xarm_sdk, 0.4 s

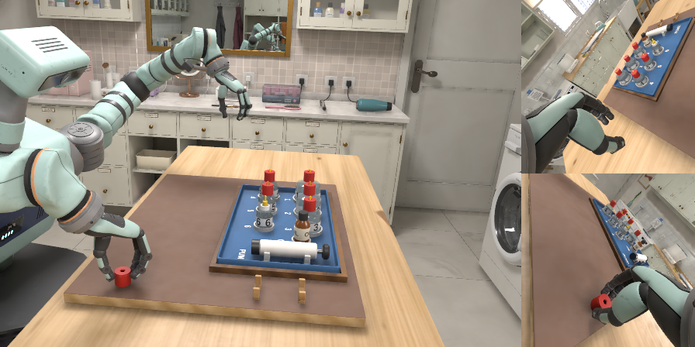R 444 -157 45, 0 0 -100, 76 65 0, 22, tips 13 20 105, 18 56 106, 3 54 106. L 481 399 187, 0 0 -100, -97 24 0, 31, tips 12 -17 104, 18 -61 105, 3 -62 105. Base. Camera 751 -708 425, -16 93 -33, 98 18 4
right.set_servo_cartesian([443.9, -157.1, 44.7, -180.0, -0.3, 130.3])
right.set_gripper_position(230)
right.move_thumb(12.8, 20.3, 104.6)
right.move_index(17.7, 55.6, 105.6)
right.move_middle(3.3, 53.8, 106.0)
left.set_servo_cartesian([481.1, 399.5, 187.5, 179.8, 0.0, -103.8])
left.set_gripper_position(332)
left.move_thumb(12.3, -17.1, 104.5)
left.move_index(17.6, -60.9, 105.2)
left.move_middle(3.5, -61.6, 105.2)
base.move(0.0, 0.0, 0.0)

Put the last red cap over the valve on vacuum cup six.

right.set_servo_cartesian([478.3, -112.9, 81.5, -180.0, -0.3, 130.2])
right.set_gripper_position(45)
right.move_thumb(13.7, 31.5, 102.8)
right.move_index(17.7, 48.2, 103.6)
right.move_middle(3.3, 52.6, 103.9)
left.set_servo_cartesian([480.9, 399.2, 187.6, 179.8, -0.1, -103.8])
left.set_gripper_position(339)
left.move_thumb(12.5, -16.7, 104.5)
left.move_middle(3.5, -61.6, 105.1)
base.move(-0.1, 0.0, 0.0)
